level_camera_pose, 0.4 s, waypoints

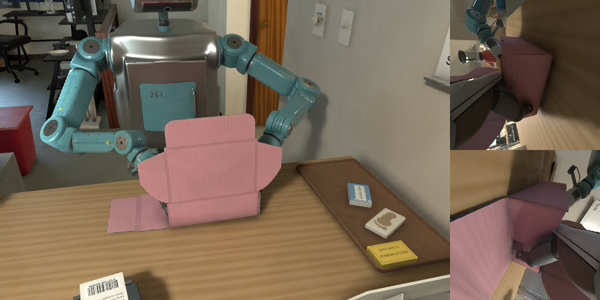R -134 564 724, 11 57 -81, 99 4 16, 0, tips 20 44 123, 29 56 124, 4 54 124. L 86 555 779, 13 71 -69, 98 1 20, 4, tips 15 -40 122, 20 -58 123, 4 -59 123. Base. Camera 593, 1 47 88, 100 -1 0
R467641431511557419599504516000t500500500i500500500m500500500 L522639445513571431598501520004t500500500i500500500m500500500 B500500500

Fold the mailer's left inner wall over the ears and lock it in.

R467643431511557419598505517000t497531482i491483492m500496498 L521639444513571430598501519000t504472485i500514494m500507496
